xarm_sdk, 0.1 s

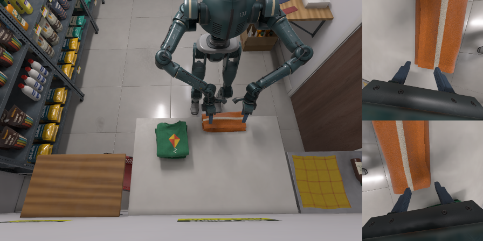R 547 -101 87, 37 6 -93, 91 17 37, 60. L 544 112 90, 36 -5 -93, -92 16 -36, 60. Base. Camera 1036 -258 1182, -40 -1 -92, 1 100 -2
right.set_servo_cartesian([546.7, -101.3, 87.1, 158.2, 0.5, 100.2])
right.set_gripper_position(464)
left.set_servo_cartesian([544.4, 111.9, 89.6, -158.7, 0.9, -99.8])
left.set_gripper_position(466)
base.move(0.0, 0.0, 0.0)

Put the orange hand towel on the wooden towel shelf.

right.set_servo_cartesian([525.1, -100.6, 89.4, 150.4, 0.4, 100.1])
left.set_servo_cartesian([522.3, 112.2, 91.9, -150.8, 0.7, -99.7])
base.move(0.2, 0.0, 0.0)
